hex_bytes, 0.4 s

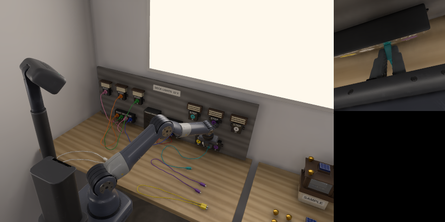R 313 969 1291, 22 88 42, 89 -1 -46, 12. Base. Camera 1037, 2 49 87, 100 -4 0

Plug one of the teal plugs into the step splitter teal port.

7F68037FE7FD7F8801C178067FF801
